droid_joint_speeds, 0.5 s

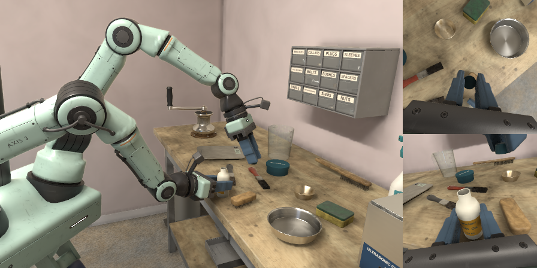R joints -49 68 -5 92 164 45 -8, 345 373 44, 46 86 -24, 88 -47 0, 37. L joints -25 18 -56 95 25 36 132, 433 384 140, 44 -1 -90, -3 -100 0, 23. Torso joints 274. Camera 642 -425 467, -40 86 -30, 91 42 0

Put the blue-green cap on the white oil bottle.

[0.00, 0.00, 0.00, 0.00, 0.00, 0.00, 0.00, 0.66, -0.42, -0.42, -0.28, 0.49, -0.61, -0.30, 0.34, 0.79, 0.000]
